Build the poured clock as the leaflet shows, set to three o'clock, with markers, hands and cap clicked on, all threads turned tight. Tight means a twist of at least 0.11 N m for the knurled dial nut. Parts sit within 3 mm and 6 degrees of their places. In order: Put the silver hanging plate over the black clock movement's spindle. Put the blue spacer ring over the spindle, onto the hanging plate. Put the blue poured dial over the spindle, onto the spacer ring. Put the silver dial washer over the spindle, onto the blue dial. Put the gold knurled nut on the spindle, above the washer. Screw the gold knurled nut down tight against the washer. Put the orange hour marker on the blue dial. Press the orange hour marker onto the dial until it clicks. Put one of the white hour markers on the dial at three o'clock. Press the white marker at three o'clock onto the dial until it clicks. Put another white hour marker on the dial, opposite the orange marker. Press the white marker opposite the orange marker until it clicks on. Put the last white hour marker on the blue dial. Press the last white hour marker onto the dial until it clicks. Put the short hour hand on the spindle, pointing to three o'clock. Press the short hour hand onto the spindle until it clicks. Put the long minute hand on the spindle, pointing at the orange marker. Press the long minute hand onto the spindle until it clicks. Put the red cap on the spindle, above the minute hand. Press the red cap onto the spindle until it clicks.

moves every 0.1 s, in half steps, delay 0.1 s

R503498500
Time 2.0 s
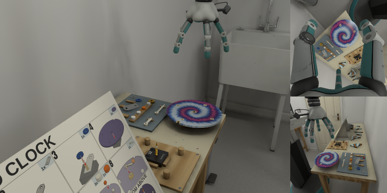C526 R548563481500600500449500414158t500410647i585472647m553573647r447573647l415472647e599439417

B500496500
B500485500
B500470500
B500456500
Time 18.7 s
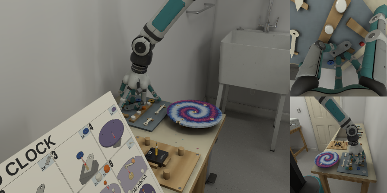C526 R490624493483598511437481575031t500477646i609465633m514519646r486520646l390464632e566489460

Rt500504500m497496500r503496500
Rt500505500m496495500r504495500
Rm499499499r504495499
Rt500505500m500500499r500499499
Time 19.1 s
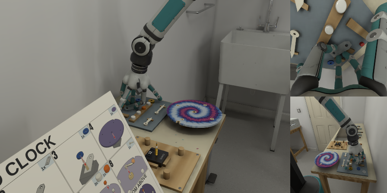C526 R490624493483598511437481575022t500481647i611464631m511516647r489516647l388464629e566489460

Rt500505500r499501499
Rt500502498i501500499m498497499r502497498l501500501
Rt500502498i499501501m497496499r503495499l505501504
Ri498501502l506502505
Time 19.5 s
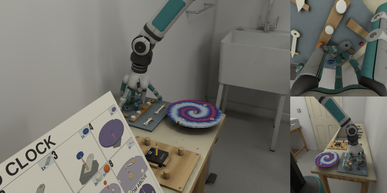C526 R490624493484598511437481575019t500485647i611464631m511515646r490515646l387463629e566489460

Ri498501502l506502505
Rl506502504
Ri499500501l505502504
hold
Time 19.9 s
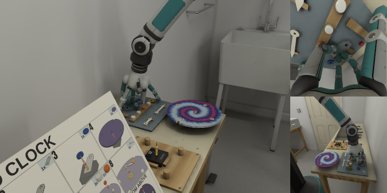C526 R490624493483598511437481575017t500483647i608465634m509513646r491514647l394465635e566489460

hold
R503498500
R503496500
R503490500
R503484500
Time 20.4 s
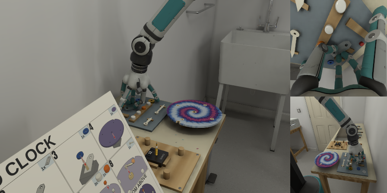C526 R490624493484598511437481575017t500483647i607465634m509513646r491514647l398467638e566489460

R503480500
R504480501
R503486502
hold
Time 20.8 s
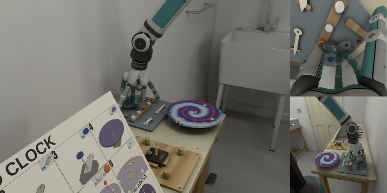C526 R490621493483598511437481575017t500483647i607465634m509513646r491513647l398467638e567486459

R502498501
hold
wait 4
R505484486497506500500
R510470470496514499500
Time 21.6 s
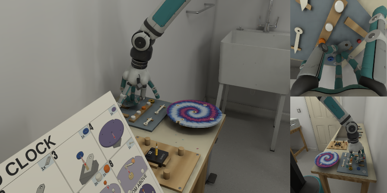C526 R490620493483598511437481575017t500483647i607465634m509513646r491513647l398467638e567486459

R513470445494524498500
R520478423491532498500
R521484407490540497500
R523484401488544496500
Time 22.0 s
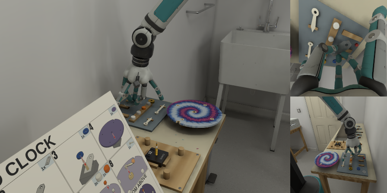C526 R492615481486599509450485585017t500483647i607465634m509513646r491513647l398467638e569479453

R524484399488544496500
R524482399488544496500
R524484399489544495500
R524484399489544495500
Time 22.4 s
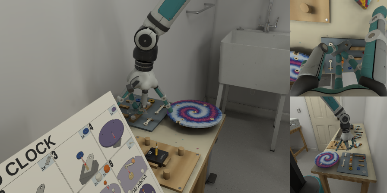C526 R497612459491599504481494598017t500483647i607465634m509513646r491513647l398467638e570473443

R523484398489546495500
R523484398492546494500
R524484403492542494500
R522486409492540494500
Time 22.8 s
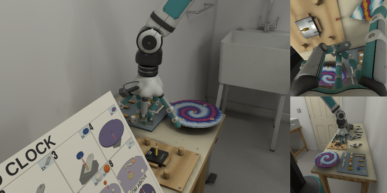C526 R502609436496600500515500599017t500483647i607465634m509513646r491513647l398467638e571469432

R520490423495534494500
R514494436495528494500
R512504457495520496500
R509510474497512498500
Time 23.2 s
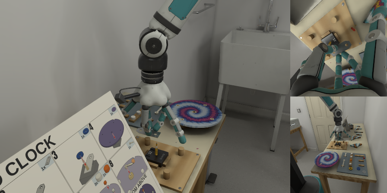C526 R506607418500600497541503591017t500483647i607465634m509513646r491513647l398467638e573467425

R505508489498506499500
hold
hold
hold
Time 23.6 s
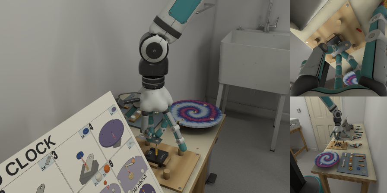C526 R507609414501600495546504589017t500483647i607465634m509513646r491513647l398467638e572468423

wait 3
R502498501502500501500
R503500502
R503510502
R503520502
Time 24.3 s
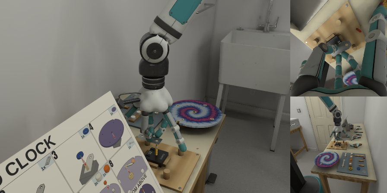C526 R507609415500600496546503589017t500483647i607465634m509513646r491513647l398467638e572468423

R503524500
R503522500
R503514500
hold
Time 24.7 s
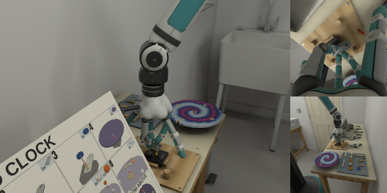C526 R507615415501600496546503589017t500483647i607465634m509513646r491513647l398467638e570471423

hold
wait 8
R502500501
R502508501
R503518502
